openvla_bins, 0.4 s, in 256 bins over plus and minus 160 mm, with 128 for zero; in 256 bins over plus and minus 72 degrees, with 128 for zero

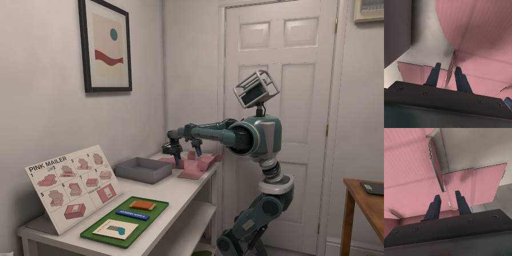R 61 209 1914, 27 96 7, 33 -16 93, 35. L -92 249 1716, 21 97 9, 34 -16 93, 35. Base. Camera 574, -1 -99 -17

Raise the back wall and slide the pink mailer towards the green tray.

127 128 127 128 129 128 82 126 127 133 128 128 128 4 128 128 128
